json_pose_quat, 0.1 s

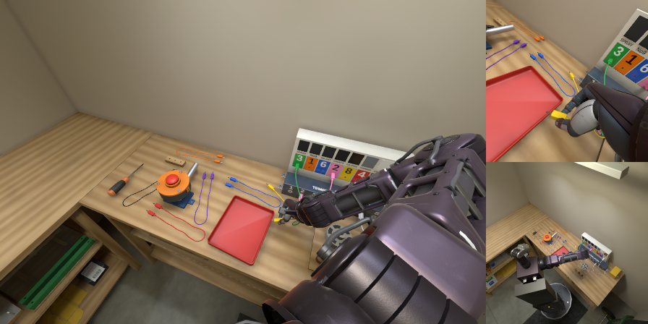R 313 -345 105, 9 34 -94, 71 -68 -18, 3, tips 15 28 104, 14 48 106, 6 38 53, -9 36 47, -18 35 43. Base. Head -37 46. Camera 129 -38 728, 55 -42 -72, -60 -80 1
{"arm": {"position": [0.313, -0.345, 0.105], "rotation": [0.142, -0.910, -0.375, -0.108], "gripper": 0.003, "thumb": [0.015, 0.028, 0.104], "index": [0.014, 0.048, 0.106], "middle": [0.006, 0.038, 0.053], "ring": [-0.009, 0.036, 0.047], "little": [-0.018, 0.035, 0.043]}, "base": [0.000, 0.000, 0.000], "head": [-0.644, 0.803]}

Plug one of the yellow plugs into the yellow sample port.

{"arm": {"position": [0.282, -0.351, 0.115], "rotation": [0.156, -0.941, -0.291, -0.073], "gripper": 0.000, "thumb": [0.017, 0.046, 0.097], "index": [0.017, 0.028, 0.097], "ring": [-0.009, 0.036, 0.046]}}
